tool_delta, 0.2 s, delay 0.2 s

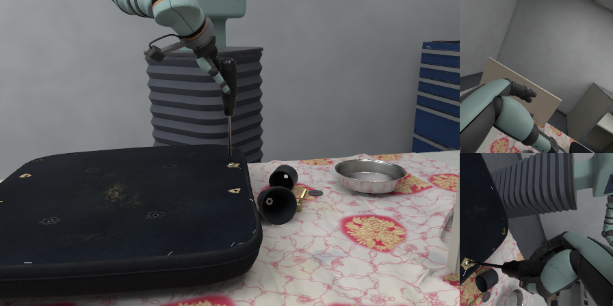R -11 113 813, 51 86 -1, 1 1 100, 26, tips 13 20 104, 18 58 105, 3 59 105. L 416 -222 1152, -70 30 -65, -69 -3 72, 81, tips 13 10 103, 18 -89 104, 3 -89 105. Camera 354, -1 29 96, 100 4 0

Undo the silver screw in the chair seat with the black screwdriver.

R494503491539501566485t503525491i499484495m501492498 L501501500
